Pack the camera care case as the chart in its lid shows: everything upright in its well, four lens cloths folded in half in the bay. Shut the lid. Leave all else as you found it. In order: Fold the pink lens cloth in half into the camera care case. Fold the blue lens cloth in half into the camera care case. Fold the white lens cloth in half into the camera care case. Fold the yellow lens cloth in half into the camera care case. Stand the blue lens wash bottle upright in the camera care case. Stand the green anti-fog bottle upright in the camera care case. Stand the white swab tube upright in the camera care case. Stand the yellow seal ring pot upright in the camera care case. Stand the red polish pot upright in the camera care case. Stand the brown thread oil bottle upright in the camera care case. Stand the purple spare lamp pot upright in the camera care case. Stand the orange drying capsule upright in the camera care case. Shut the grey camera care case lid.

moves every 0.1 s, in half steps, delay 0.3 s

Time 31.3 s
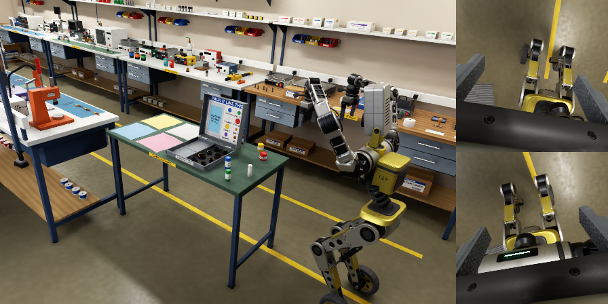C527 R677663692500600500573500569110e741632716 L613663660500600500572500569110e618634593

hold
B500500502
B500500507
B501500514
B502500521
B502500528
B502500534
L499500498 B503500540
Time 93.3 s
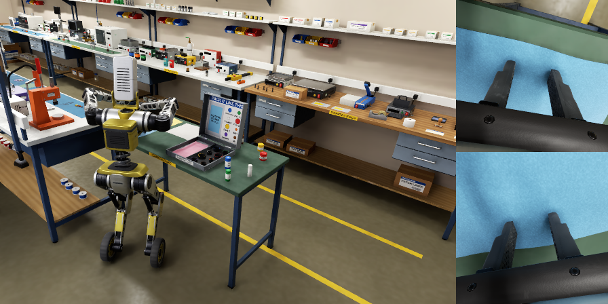C527 R347762824500600500561500580040e410690795 L310762852500600501561500580041e267682800

L499506498500500500500
hold
R501504502500500500493 L500506500500500500494
hold
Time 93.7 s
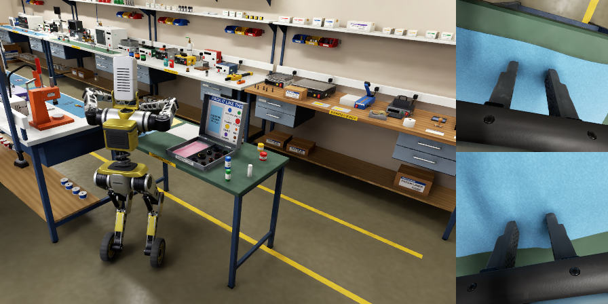C527 R347762824500600500561500580035e410690795 L310762853500600500560500580035e268682800

hold
hold
R500504500500500500494 L500506500498500501493
hold
hold
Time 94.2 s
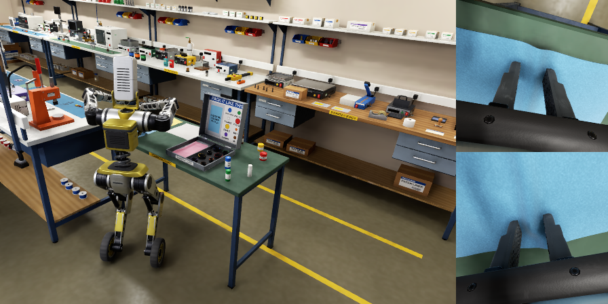C527 R347762824500600500561500580028e410690795 L310762852500600501560500580029e267682800

hold
R501504502500500500494 L499506498499500498494
hold
hold
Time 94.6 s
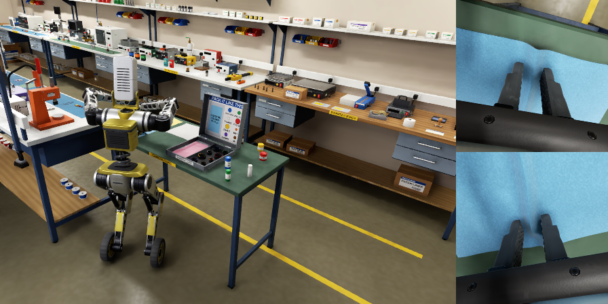C527 R347762824500600500561500580023e410690795 L310762853500600500560500580023e268682800

hold
R502504499500500500494 L499508498498500501494
hold
hold
hold
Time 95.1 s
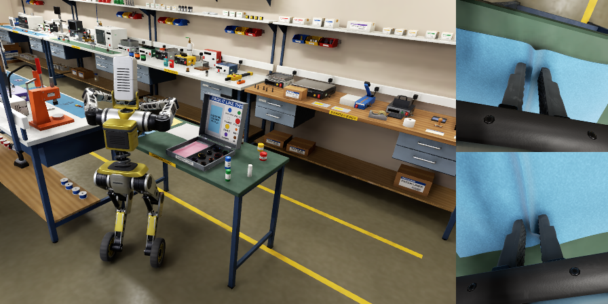C527 R347762824500600500560500580017e410690795 L310762853501600501560499580017e267682800

R500504500499500498496 L499508498498500501496
hold
hold
hold
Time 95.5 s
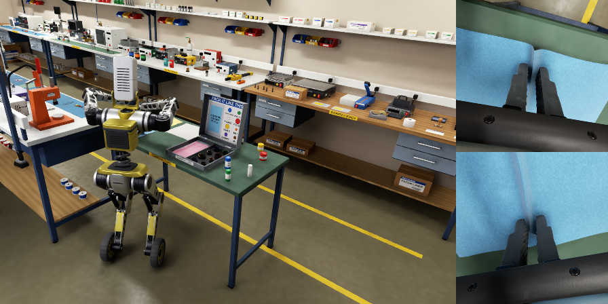C527 R347762824500600500560500580007e410690795 L310762853500600500560499580006e267682800

R500504500500500500495 L497506499500500500495
hold
hold
hold
hold
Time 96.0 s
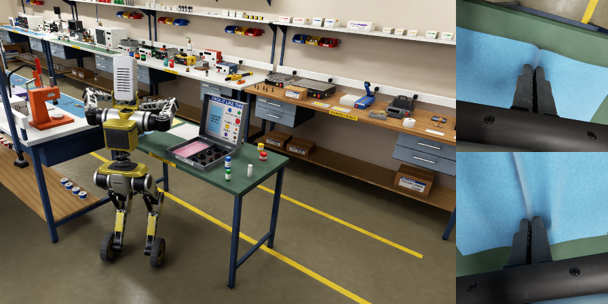C527 R347762824500600500560500580002e410690795 L310762853500600500560500580002e267682800

hold
R502498499 L497502499
R502492499 L497496499
R500484500 L499486498
R500476500e501480497 L499474498
R500468500 L500466500
R500460500 L498460501e499476494
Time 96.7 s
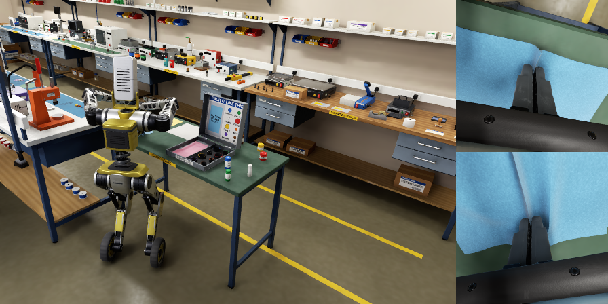C527 R347762824500600500560500580002e410690795 L310762853500600500560500580002e267682800

R502450499 L498452501e502472495
R502444499 L500444500
R500442500 L500440500
R500442500 L500442500
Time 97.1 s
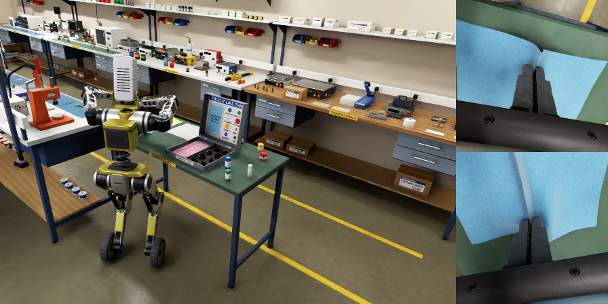C527 R347755824500600500560500580002e411685794 L310755853500600500560500580002e267679799

R500446500 L500448500
R504454498 L502454499
R511462491500502500500e512474492 L511462495500502500500
R522470481500504500500 L525468487500504500500
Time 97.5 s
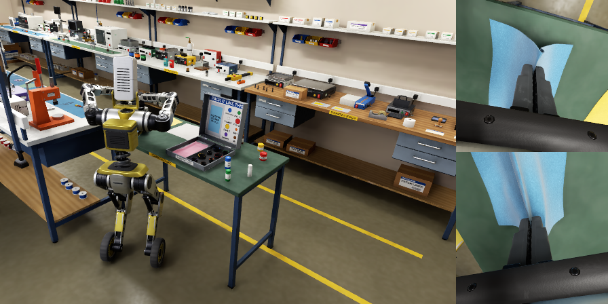C527 R347744824500600500560500580002e411679793 L310744852500600500560500580002e266673797

R541472468500506500500 L546470475500506500500e519474498
R555472453498508501500 L563472465500508500500
R568472443497510499500 L579474456501510502500
R575474438499512498500 L586476452500512500500
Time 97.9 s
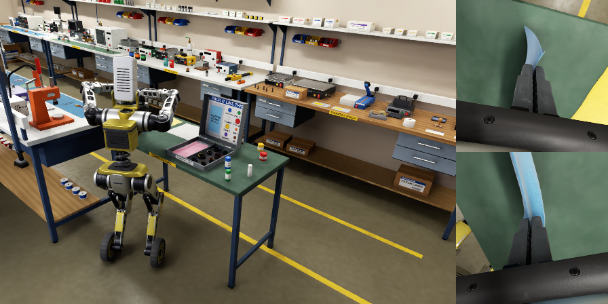C527 R348734823500600500561500579002e414674791 L312734851501600500561500579002e267670796

R578478434499512498500e583476460 L590478451498514501500
R576480435497512499500e580478455 L589480449498512501500
R569484440497512499500 L582482454500510500500
R560486449497510499500 L571486459500510500500e545482502
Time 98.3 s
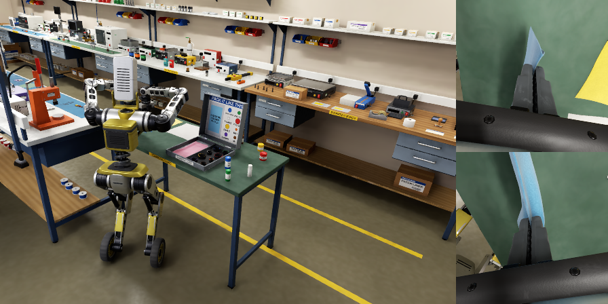C527 R363727811500600501567500574002e431670786 L329727842500600501567499574002e273664796

R544490462499508498500 L552490470500508500500e535486500
R529494476 L536494482e524492500
R514498487 L516498493499502498500
hold
